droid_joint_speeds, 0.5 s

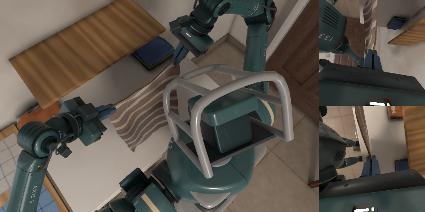R joints 123 45 -63 112 131 -98 -7, 289 -107 1314, 14 40 -91, 99 1 15, 3. L joints 135 72 -87 121 -32 70 149, 290 142 1310, 10 -79 -61, 99 2 13, 3. Torso joints 422. Base. Camera 2 221 1891, 32 -29 -90, -66 -75 1

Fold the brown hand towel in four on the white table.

[0.00, 0.00, 0.00, 0.00, 0.00, 0.00, 0.00, 1.00, 0.00, 0.00, 0.00, 0.00, 0.00, 0.00, 0.00, 1.00, 0.000, 0.000, 0.000, 0.000]
